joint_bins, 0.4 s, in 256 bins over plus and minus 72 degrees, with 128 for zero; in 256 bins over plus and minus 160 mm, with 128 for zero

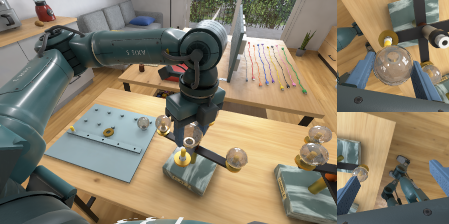R joints 160 85 -134 109 -76 114 -103, 330 -440 371, -1 -1 -100, -78 -62 1, 110. L joints 92 37 -79 122 -82 100 144, 349 110 281, -1 0 -100, 86 -52 -1, 56. Torso joints 447. Base. Head 28 42. Camera 103 39 581, 66 35 -67, 47 -88 0

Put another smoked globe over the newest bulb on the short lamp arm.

128 128 128 128 128 128 128 255 121 132 123 134 119 123 128 117 128 128 128 128 128 128
